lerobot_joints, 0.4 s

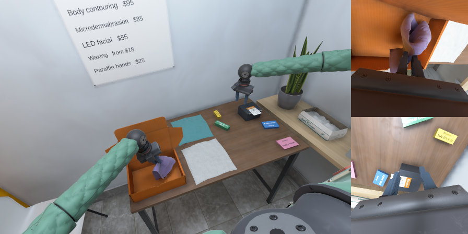R joints 82 52 -97 95 84 -78 -67, 815 -330 182, 0 0 -100, 93 37 0, 48. L joints 51 66 -68 116 83 -72 40, 639 323 143, -2 -29 -96, -8 -95 29, 10. Torso joints 810. Base. Camera 100 354 856, 74 -22 -64, -38 -92 -12
{"right_j1.pos": 82.4, "right_j2.pos": 51.7, "right_j3.pos": -96.8, "right_j4.pos": 95.1, "right_j5.pos": 83.7, "right_j6.pos": -77.6, "right_j7.pos": -67.4, "right_grip.pos": 44, "left_j1.pos": 51.5, "left_j2.pos": 66.2, "left_j3.pos": -68.3, "left_j4.pos": 115.7, "left_j5.pos": 82.8, "left_j6.pos": -72.3, "left_j7.pos": 40.2, "left_grip.pos": 9, "t1.pos": 810.0, "forward.pos": 0.0, "left.pos": 0.0, "turn_left.pos": 0.0}

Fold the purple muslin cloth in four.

{"right_j1.pos": 82.5, "right_j2.pos": 51.7, "right_j3.pos": -96.8, "right_j4.pos": 95.2, "right_j5.pos": 83.7, "right_j6.pos": -77.6, "right_j7.pos": -67.4, "right_grip.pos": 44, "left_j1.pos": 59.7, "left_j2.pos": 65.5, "left_j3.pos": -68.8, "left_j4.pos": 123.0, "left_j5.pos": 80.5, "left_j6.pos": -85.2, "left_j7.pos": 50.2, "left_grip.pos": 5, "t1.pos": 809.5, "forward.pos": 0.0, "left.pos": 0.1, "turn_left.pos": 0.0}
